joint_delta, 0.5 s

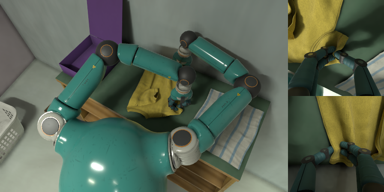R joints 114 70 -67 101 99 -88 -22, 545 -174 867, 6 12 -99, 18 97 13, 15, tips 0 -13 144, 12 18 148, -12 19 148. L joints 152 9 -92 81 -60 78 18, 344 -196 866, 2 6 -100, 19 -98 -6, 0, tips 0 4 141, 12 -8 145, -12 -7 144. Torso joints 323. Base. Camera -194 -193 1758, 53 15 -83, 19 -98 -6

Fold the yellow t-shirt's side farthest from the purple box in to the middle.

R491507502505499513497485t500510496i500488495m500487495 L499500500499500500499500t500481488i500518491m500516492 B500500500
